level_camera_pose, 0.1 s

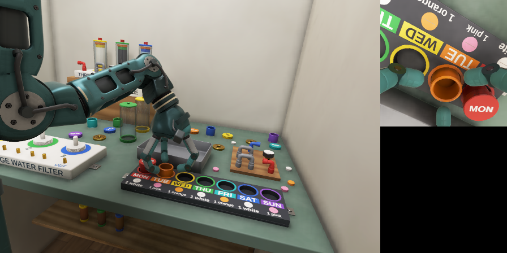R -33 282 506, -1 100 0, -97 0 25, 53, tips 0 -34 140, 30 18 142, -31 18 142. Base. Camera 317, 3 31 95, 100 -9 0
R492570376499600500403500525053t500500500i500500500m500500500 B500500500

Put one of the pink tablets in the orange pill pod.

R498563378500600495402502520079t500485512i513508511m487508511
